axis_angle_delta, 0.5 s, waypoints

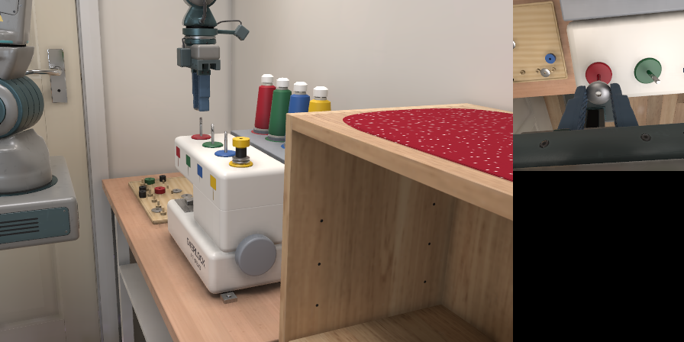R 430 -80 996, 0 0 -100, 1 -100 0, 27. Camera 114 -1116 1160, 38 88 -27, 92 -39 2

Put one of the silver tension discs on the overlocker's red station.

position: 0.0 -0.1 -1.5; rotation: 0.87 -0.33 -0.37 0.2; gripper: 0.1
